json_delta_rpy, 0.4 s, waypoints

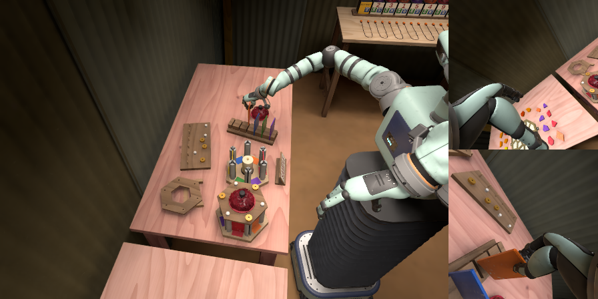R 502 -516 1041, -4 -26 -96, 95 -31 4, 0, tips 12 33 105, 21 44 106, 5 46 105. L 421 342 1529, 0 0 -100, -100 0 0, 81, tips 13 10 103, 18 -89 104, 3 -90 105. Base. Camera 639 583 1987, 0 -66 -76, -100 4 -3

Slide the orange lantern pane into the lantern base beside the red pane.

{"right": {"position": {"x": -0.2, "y": 7.7, "z": 94.6}, "rotation": {"roll": 0.1, "pitch": -0.3, "yaw": 28.5}, "thumb": {"thumb_x": 1.5, "thumb_y": 13.5, "thumb_z": -4.7}, "index": {"index_x": -2.3, "index_y": -7.2, "index_z": -3.0}, "middle": {"middle_x": 0.2, "middle_y": -4.8, "middle_z": -2.0}}, "left": {"position": {"x": -0.1, "y": -0.5, "z": 0.2}}, "base": {"forward": 0.1, "left": -0.1, "turn_left": 0.0}}
